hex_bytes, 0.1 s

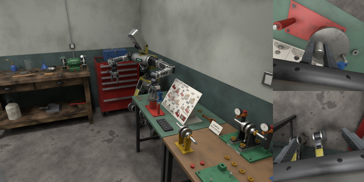R -283 751 2143, 0 100 -1, -66 1 75, 110. L 155 707 1551, 0 100 1, -50 -1 87, 23. Base. Camera 850, -1 39 92, 100 2 0

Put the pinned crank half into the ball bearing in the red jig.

800800800800800800000800800800800800800EB9800800800
